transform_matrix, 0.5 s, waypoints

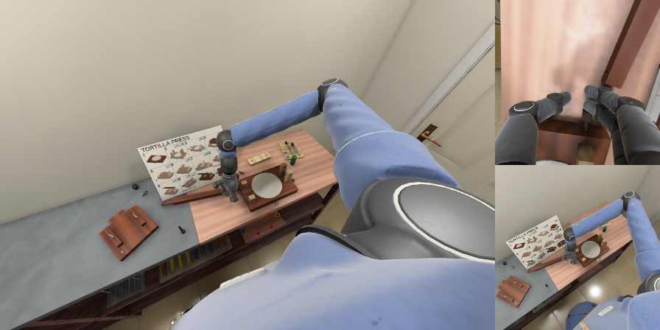R 573 -192 914, -1 7 -100, 100 1 -1, 22, tips 0 -23 176, 15 21 178, -15 22 178. Base. Head -30 49. Camera 125 -45 1700, 57 -33 -76, -50 -87 0
matrix: -0.012 1.000 -0.007 0.573 0.997 0.013 0.071 -0.192 0.071 -0.006 -0.997 0.914; gripper: 0.022; thumb: 0.000 -0.023 0.176; index: 0.015 0.021 0.178; middle: -0.015 0.022 0.178
base: 0.000 0.000 0.000
head: -0.520 0.850

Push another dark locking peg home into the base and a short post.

matrix: -0.012 1.000 -0.007 0.574 0.998 0.012 0.069 -0.217 0.069 -0.006 -0.998 0.911; gripper: 0.021; middle: -0.015 0.021 0.178
base: 0.000 0.000 0.001
